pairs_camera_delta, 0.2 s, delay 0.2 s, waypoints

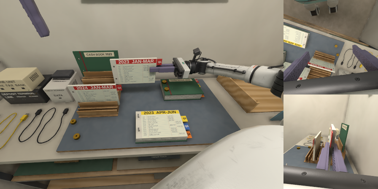R 50 -129 550, -100 4 -3, -5 -68 73, 9. L -203 -73 130, 0 73 69, -87 34 -36, 128. Base. Head -30 43. Camera 494, 0 -73 -69

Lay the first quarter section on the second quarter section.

R: position x=+55 y=+19 z=-14 rotation rx=-12.4 ry=+1.6 rz=+0.0 grip=-9 | L: position x=+0 y=+0 z=+0 | head pan=+0.1 tilt=-0.1
